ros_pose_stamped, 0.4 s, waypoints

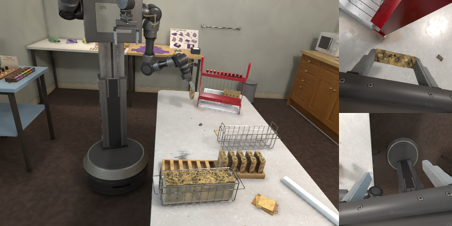R 309 46 495, 0 0 -100, 0 -100 0, 110. L 262 521 184, 12 44 -89, 97 -26 0, 78. Base. Camera 1700 -190 750, -84 32 -44, 32 94 7
right_pose: {position: {x: 0.3091, y: 0.0458, z: 0.4952}, orientation: {x: 1.000, y: 0.001, z: 0.002, w: 0.001}}
right_gripper: {position: 0.1100}
left_pose: {position: {x: 0.2619, y: 0.5209, z: 0.1835}, orientation: {x: -0.772, y: -0.591, z: -0.187, w: 0.141}}
left_gripper: {position: 0.0776}
base: {forward: 0.0000, left: 0.0000, turn_left: 0.000}

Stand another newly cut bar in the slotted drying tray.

right_pose: {position: {x: 0.3127, y: 0.0430, z: 0.4945}, orientation: {x: 1.000, y: 0.001, z: 0.000, w: 0.000}}
left_pose: {position: {x: 0.2650, y: 0.5199, z: 0.1845}, orientation: {x: -0.775, y: -0.588, z: -0.185, w: 0.142}}
left_gripper: {position: 0.0656}
base: {forward: 0.0888, left: -0.0089, turn_left: -0.211}
